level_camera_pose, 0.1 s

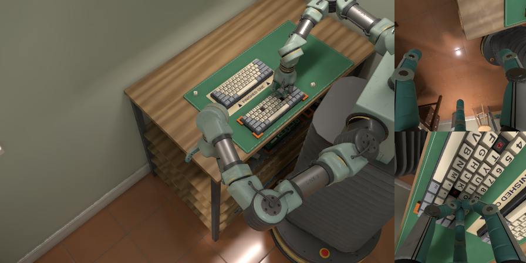R 308 1337 1048, 0 100 0, -68 0 73, 4, tips 0 -8 147, 10 5 146, -10 6 146. L 11 1141 618, 0 100 0, 57 0 82, 142, tips 0 82 147, 71 -41 147, -71 -41 147. Base. Camera 1386, -3 84 54, 100 4 0
R577834512500600500432500573004t500500500i500500500m500500500 L503785405500600500557500582142t500500500i500500500m500500500 B500500500

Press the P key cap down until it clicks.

R577836512500600500432500573024t500520486i476486480m526485479
